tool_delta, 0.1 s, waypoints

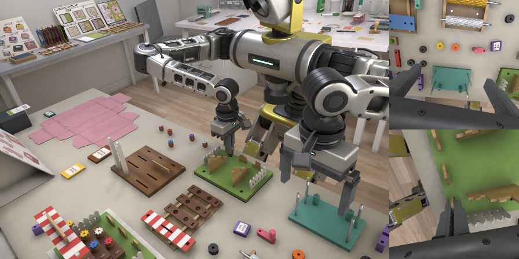R 48 573 760, 0 100 0, -69 0 -72, 3. L 177 420 401, 0 100 0, -63 0 78, 110. Base. Camera 617, -6 54 84, 99 12 0

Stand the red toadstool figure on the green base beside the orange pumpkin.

R500500505500499500497 L500500500 B500500500
